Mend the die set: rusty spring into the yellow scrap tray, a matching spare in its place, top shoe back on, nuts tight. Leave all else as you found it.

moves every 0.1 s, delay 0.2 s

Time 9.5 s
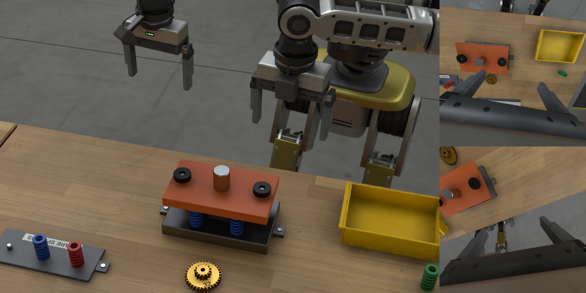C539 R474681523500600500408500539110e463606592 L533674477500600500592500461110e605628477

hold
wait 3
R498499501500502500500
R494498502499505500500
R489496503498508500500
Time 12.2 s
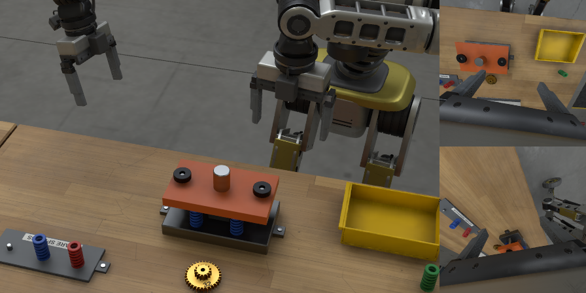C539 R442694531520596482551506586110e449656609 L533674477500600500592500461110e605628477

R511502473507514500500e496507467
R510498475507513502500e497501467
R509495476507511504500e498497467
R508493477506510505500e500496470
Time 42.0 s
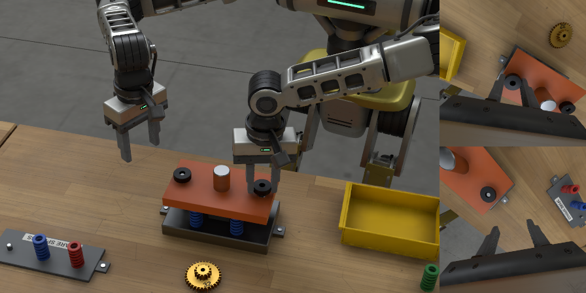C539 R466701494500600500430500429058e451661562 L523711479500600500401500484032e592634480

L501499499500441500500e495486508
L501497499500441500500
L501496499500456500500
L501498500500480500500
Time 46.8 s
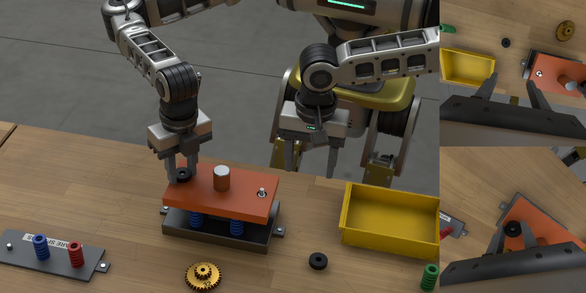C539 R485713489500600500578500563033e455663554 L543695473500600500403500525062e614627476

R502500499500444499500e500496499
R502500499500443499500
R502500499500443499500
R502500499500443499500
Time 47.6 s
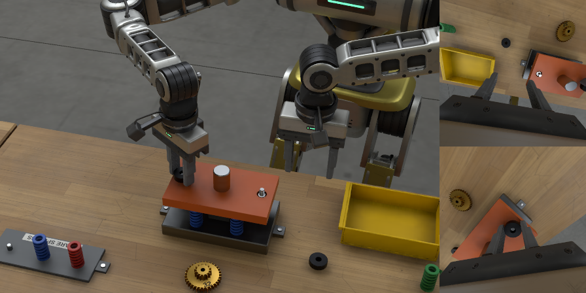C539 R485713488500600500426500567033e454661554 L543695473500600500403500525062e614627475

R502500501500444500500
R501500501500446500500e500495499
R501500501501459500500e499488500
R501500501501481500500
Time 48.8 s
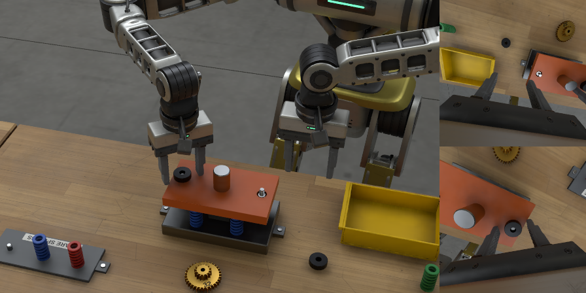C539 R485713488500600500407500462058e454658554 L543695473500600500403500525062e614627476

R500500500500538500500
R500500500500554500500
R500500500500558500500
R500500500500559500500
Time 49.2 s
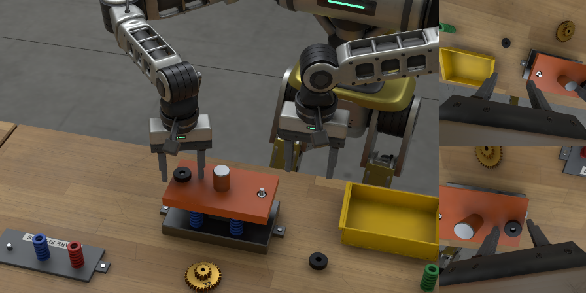C539 R485713488500600500401500510058e454658554 L543695473500600500403500525062e614627476

R500500500500559500500
R500500500500559500500
R500500500500559500500e500499500
R500500500500559500500
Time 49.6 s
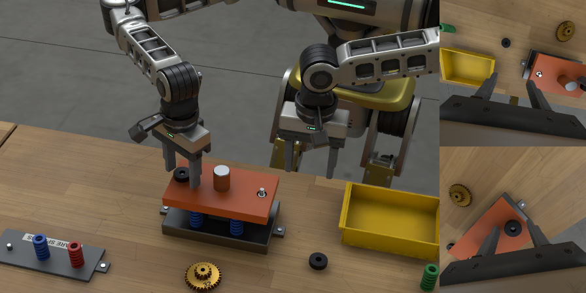C539 R485713488500600500437500577058e454659553 L543695473500600500403500525062e614627476

R500500500500559500500
R500500500500559500500
R500500500499559500500
R500500500499559500500
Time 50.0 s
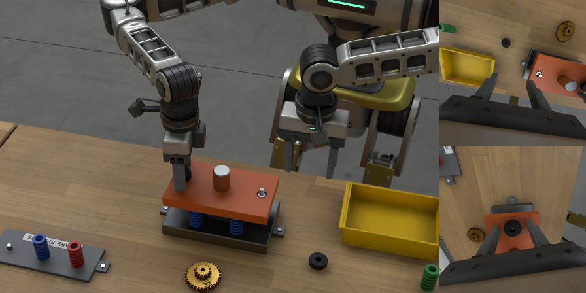C539 R485713488500600501521500598058e454659553 L543695473500600500403500525062e614627475

R500500500500559500500e500500500
R500500500500559500500
R501500500500559500500
R500501500500559500500
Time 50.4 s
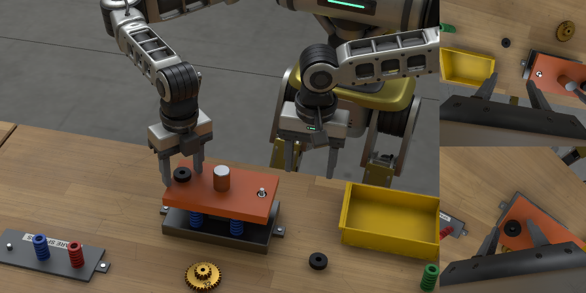C539 R485712488500600500590500544058e454660553 L543695473500600500403500525062e614627475

R500500500500559500500
R500500500500559500500e500500500
R500500500500559500500
R500500500500559500500
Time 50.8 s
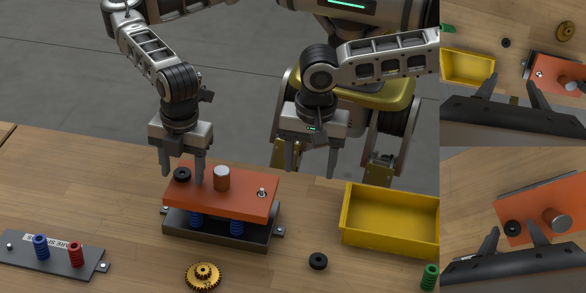C539 R485713488500600500590500457058e455661553 L543695473500600500403500525062e614627475

R500500500500559500500
R500500500500546500460
R500500500500522500460
R500500500500505500460
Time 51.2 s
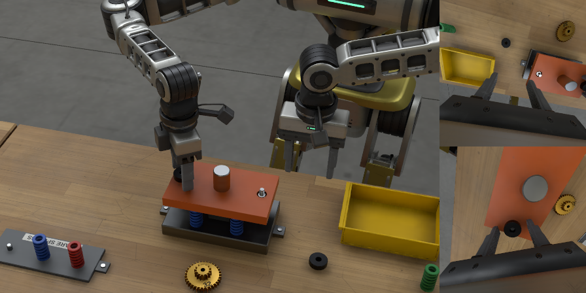C539 R485713488500600500525500403058e455662553 L543695473500600500403500525062e614627475

hold
R500500500500500500460
R500500499500500500490
R500500499500486500490
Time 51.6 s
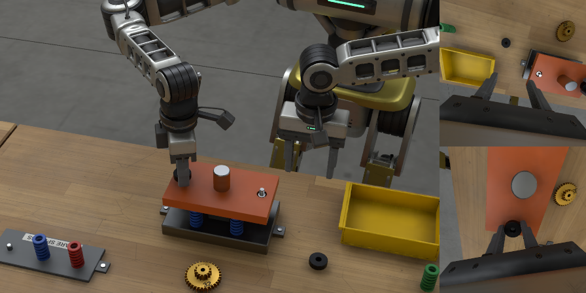C539 R485713488500600500514500401033e455662554 L543695473500600500403500525062e614627475

R500500499500463500490
R500500499500447500500e499496501
R500500499500441500500
R500500499500440500500
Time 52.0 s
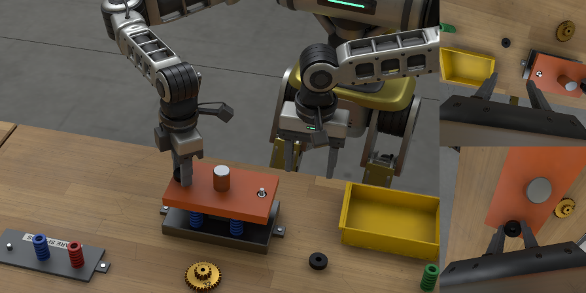C539 R485713489500600500549500413033e455662553 L543695473500600500403500525062e614627475

R500500499500441500500
R500500499500441500500
R501500499500440500500
R501500499500440500500
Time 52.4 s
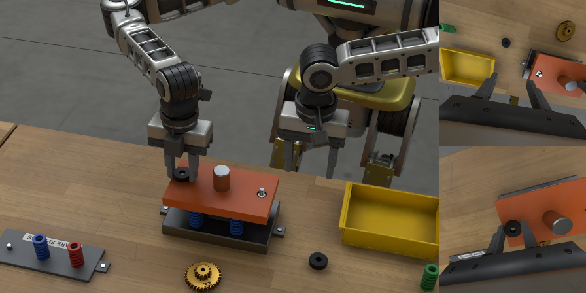C539 R485713489500600500600500495033e454661553 L543695473500600500403500525062e614627475

R501500499500440500500
R501500499500440499500
R501500499500440499500e500496499
R501500499500441500500
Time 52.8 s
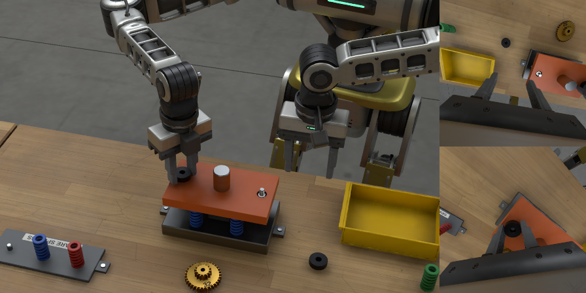C539 R485712489500600500574500568033e454660553 L543695473500600500403500525062e614627475

R501500499500441500500
R501500499500440499500
R501500499500440499500
R501500500500440500500
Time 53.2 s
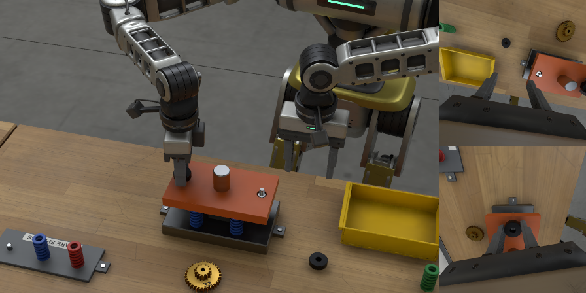C539 R485712488500600500482500598033e454659554 L543695473500600500403500525062e614627475

R501500500500440500500
R501500500500441500500
R501500500500441500500e500494499
R501500500500441500500
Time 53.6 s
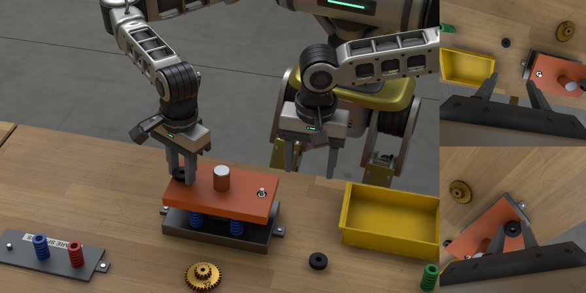C539 R485712488500600500417500556033e454659554 L543695473500600500403500525062e614627475

R501500500500441500500 L500500500
R501500500500454500500
R501500500500478500500
R501500500500494500500
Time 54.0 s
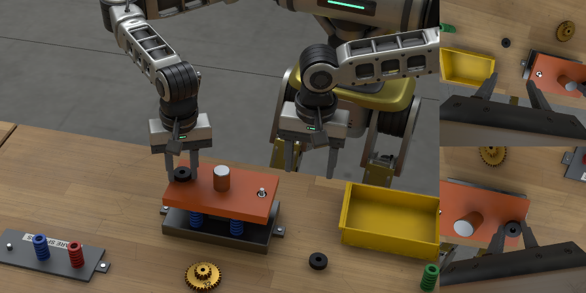C539 R485712488500600500405500467033e454658554 L543695473500600500403500525062e614627476

hold
hold
R501500500500500500525
hold
R500500500
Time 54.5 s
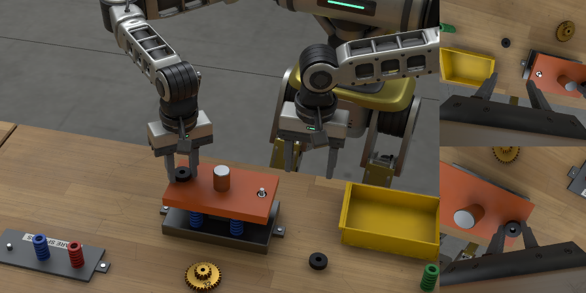C539 R485712488500600500407500462033e454658554 L543695473500600500403500525062e614627476

hold
R499500500500514500500
R500500500500538500500
R500500500500554500500
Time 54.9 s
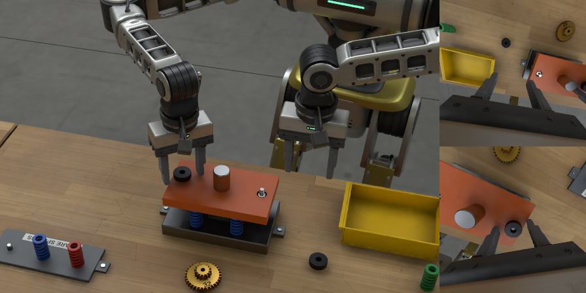C539 R485712488500600500407500462058e454658553 L543695473500600500403500525062e614627476

R500500500500558500500
R500500500500559500500
R500500500500559500500
R500500500500559500500
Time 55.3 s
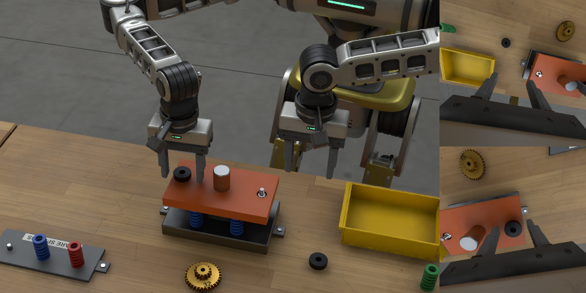C539 R485712488500600500409500542058e454659553 L543695473500600500403500525062e614627476

R500500500500559500500
R500500500500559500500e500498500
R500500500500559500500
R500500500500559500500
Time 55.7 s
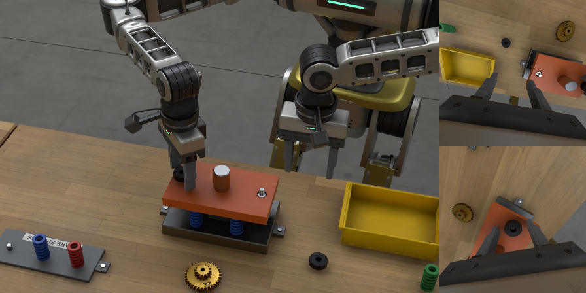C539 R485712488500600500466500594058e454659553 L543695473500600500403500525062e614627476

R500500500500559500500
R500500500499559500500
R500500500499559500500
R500500500500559500500
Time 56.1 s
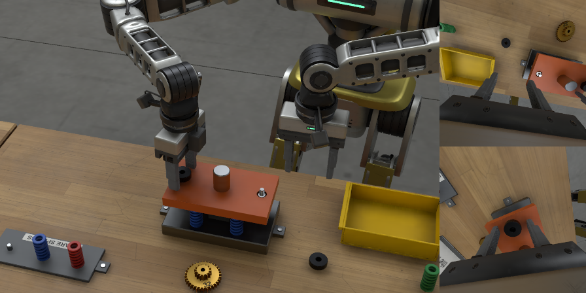C539 R485712488500600500552500585058e455659553 L543696473500600500403500525062e614627475

R500500500500559500500e500500500
R500500500500559500500
R500500500500559500500
R500500500500559500500
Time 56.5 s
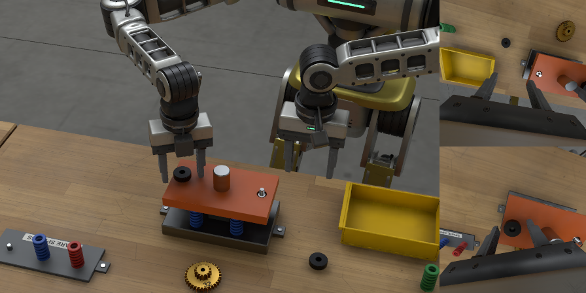C539 R485712488500600500599500512058e454660553 L543696473500600500403500525062e614627475

R500500500500559500500
R500500500500559500500e500500500
R500500500500559500500
R500500500500546500460
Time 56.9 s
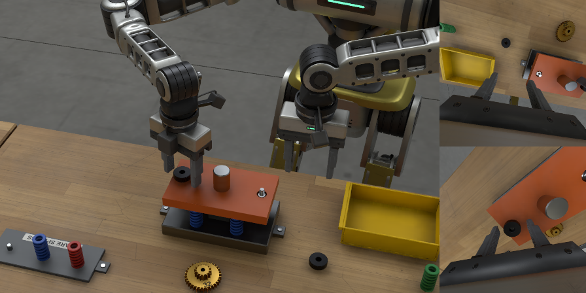C539 R485712488500600500571500430058e455661553 L543695473500600500403500525062e614627475

R500500500500522500460
R500500500500506500460
R500500499500500500490
R500500500500486500490
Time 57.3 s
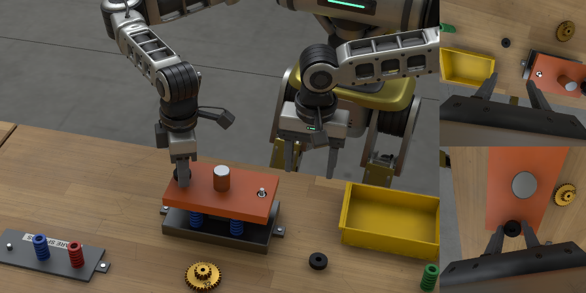C539 R485712488500600500514500401033e455662553 L543695473500600500403500525062e614627475

R500500500499462500490
R501500499500446500500
R501500499500442500500
R501500499500441500500
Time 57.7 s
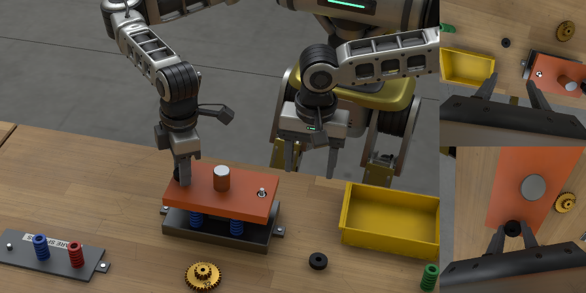C539 R485712488500600500550500413033e455661553 L543695473500600500403500525062e614627475

R501500499500441500500
R501500499500441499500e499496501
R501500499500440499500
R501500499500440500500
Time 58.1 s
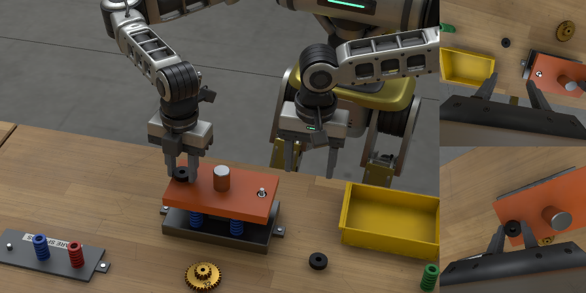C539 R485712488500600500596500473033e455661553 L543695473500600500403500525062e614627475

R501500499500441499500
R501500499500441499500
R501500499500441499500
R501500499500441499500
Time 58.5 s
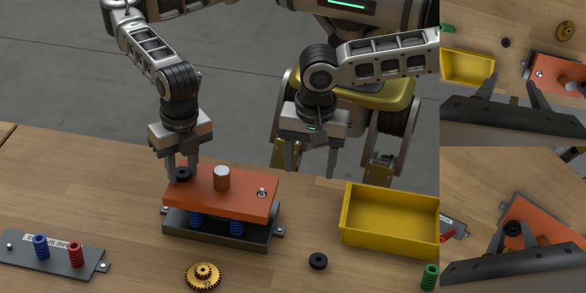C539 R485712488500600500581500559033e454660553 L543695473500600500403500525062e614627475

R501500499500440499500
R501500499500440500500e500494499
R501500500500441500500
R501500500500441500500
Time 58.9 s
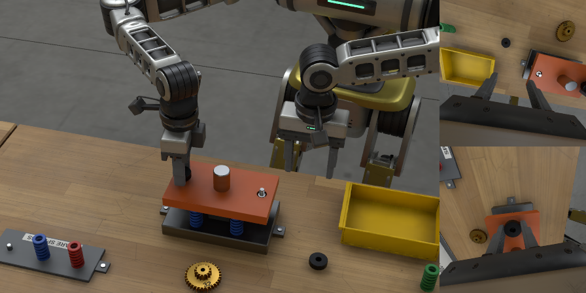C539 R485712488500600500504500600033e454660554 L543695473500600500403500525062e614627475

R501500500500441500500
R501500500501441500500
R501500500501441500500
R501500500500441500500
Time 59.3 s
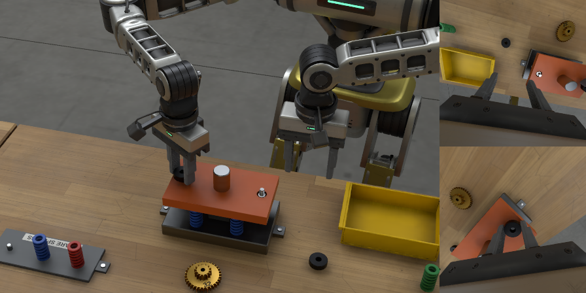C539 R485712488500600500424500565033e454658554 L543695473500600500403500525062e614627475

R501500500500440500500
R501500500500454500500
R501500500500478500500
hold
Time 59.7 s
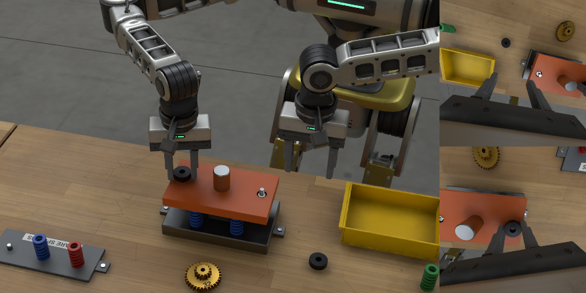C539 R485712488500600500402500481033e454658554 L543695473500600500403500525062e614627476

hold
R501500500500500500525
hold
hold
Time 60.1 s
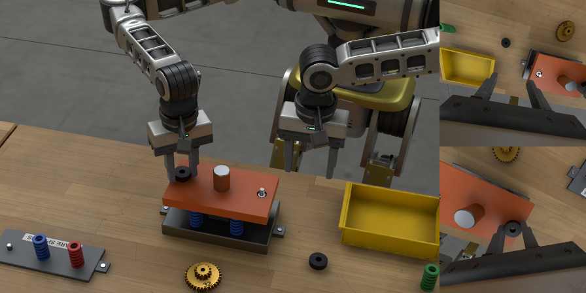C539 R485712488500600500407500462033e454658554 L543695473500600500403500525062e614627476

hold
R499500500500504500500
R499500500500525500500
R500500500500548500500
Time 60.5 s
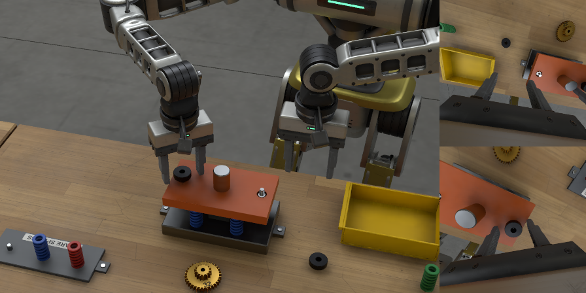C539 R485712488500600500407500463058e454658553 L543695473500600500403500525062e614627476

R500500500500557500500e500499500
R500500500500559500500
R500500500500559500500
R500501500500559500500
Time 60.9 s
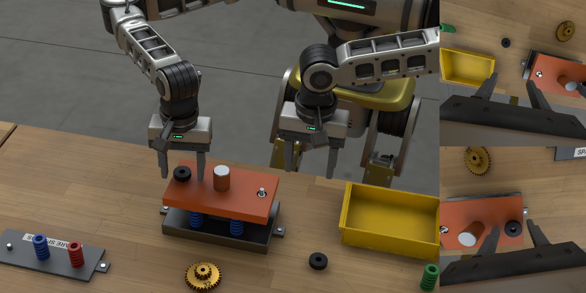C539 R485712488500600500402500521058e454658553 L543695473500600500403500525062e614627475

R500500500500559500500
R500500500500559500500
R500500500500559500500e500497499
R500500500500559500500
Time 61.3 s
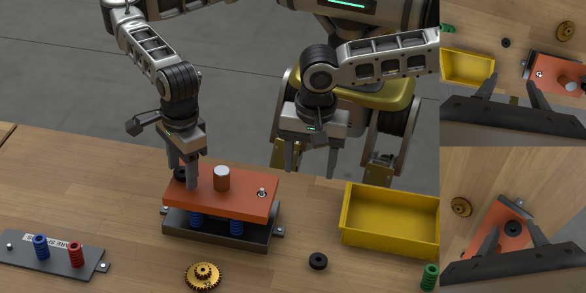C539 R485712488500600500466500594058e454659553 L543695473500600500403500525062e614627475

R500499500500559500500
R500499500500559500500
R500500500500559500500
R500501500500559500500
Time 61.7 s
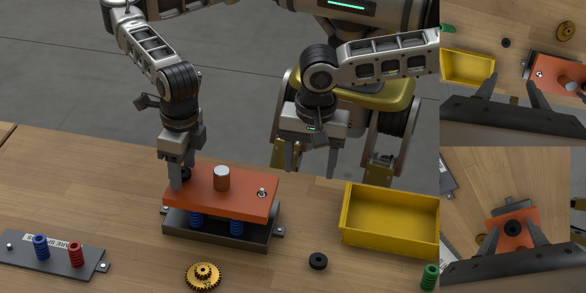C539 R485712488500600500552500585058e454659553 L543695473500600500403500525062e614627476

R500501500500559500500
R500500500500559500500
R500499500500559500500
R500500500500559500500
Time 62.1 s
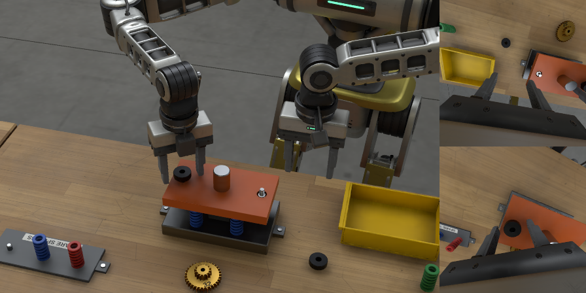C539 R485712488500600500597500523058e454660553 L543695473500600500403500525062e614627476

R500500500500559501500
R500500500500559501500
R501500500500559500500e500499500
R500500500500555500460
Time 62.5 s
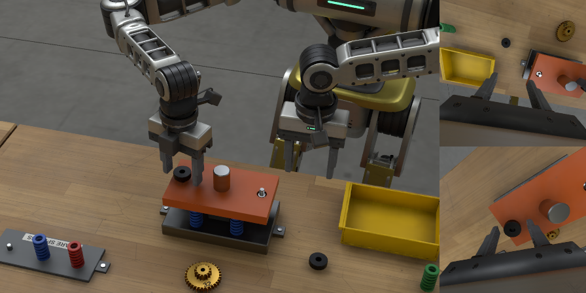C539 R485712488500600500579500438058e455661553 L543695473500600500403500525062e614627476

R500500500500535500460
R500500500500512500460
R500500499500501500490
R500500499500496500490
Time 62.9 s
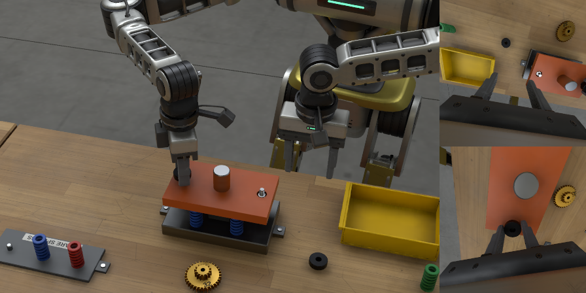C539 R485712488500600500516500401032e455661553 L543695473500600500403500525062e614627476

R500500499500475500490
R500500499500452500500
R500500499500442500500
R500500499500440500500
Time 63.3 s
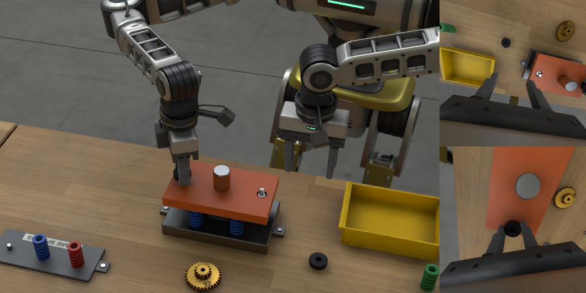C539 R485712488500600500530500404032e455661553 L543695473500600500403500525062e614627476

R500500499500440500500
R500500499500440500500
R501500499500440500500
R501500499500440500500e500494499
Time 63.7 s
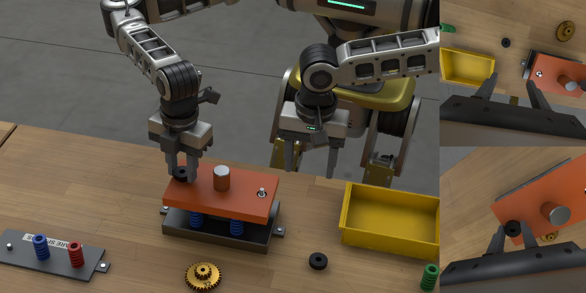C539 R485712489500600500592500462032e454661553 L543695473500600500403500525062e614627476

R501500499500440500500
R501500499500439500500
R501500499500439500500
R501500499500440500500
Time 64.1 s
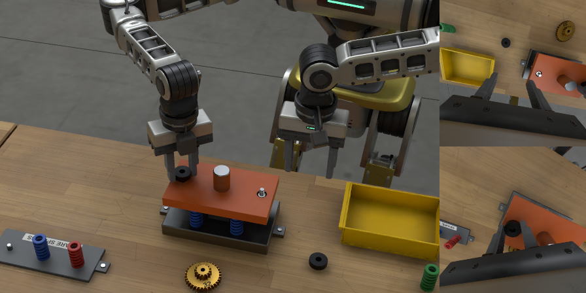C539 R485712489500600500581500558032e454659554 L543695473500600500403500525062e614627475

R501500499500440500500
R501500499500440500500
R501500499500440500500
R501500500500439500500
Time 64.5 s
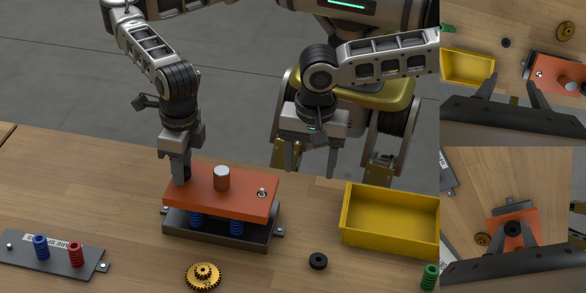C539 R485712488500600500516500599032e454659554 L543695473500600500403500525062e614627475

R501500500500439500500
R501500500500440500500
R501500500500441500500e500497500
R501500500500441500500
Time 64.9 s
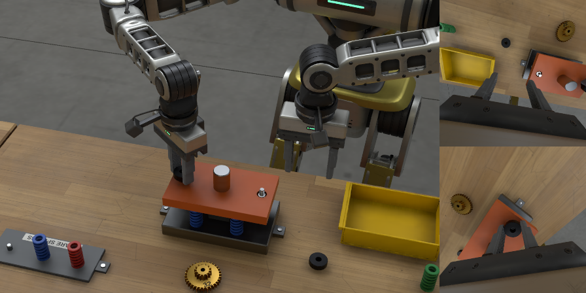C539 R485712488500600500432500573032e454659554 L543695473500600500403500525062e614627475

R501500500500441500500
R501500500500445500500
R501500500500465500500
hold
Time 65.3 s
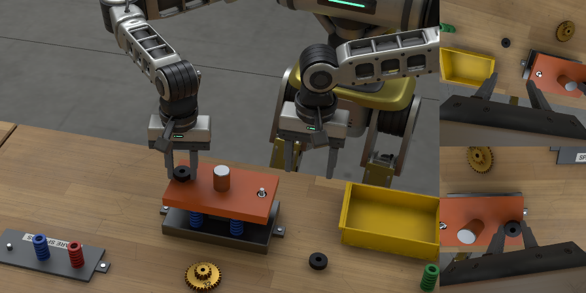C539 R485712488500600500402500482032e454658553 L543695473500600500403500525062e614627475

R501500500500498500500
hold
R501500500500500500526 L500500500
hold
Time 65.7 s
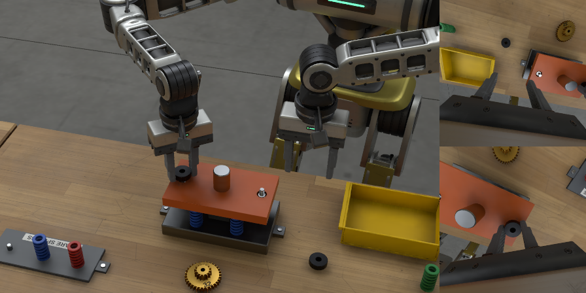C539 R485712488500600500407500462032e454658553 L543695473500600500403500525062e614627475

hold
hold
R499500500500505500500
R499500500500525500500
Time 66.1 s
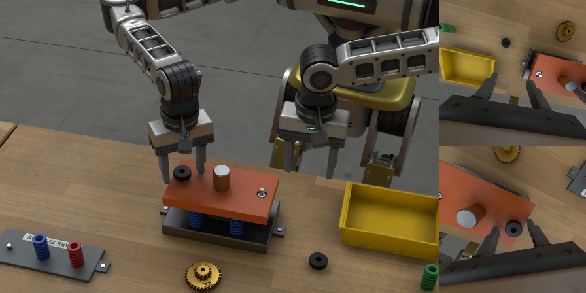C539 R486712488500600500407500462058e454658553 L543695473500600500403500525062e614627475

R500500500500547500500
R500500500500557500500e500497499
R500500500500559500500
R500500500500559500500
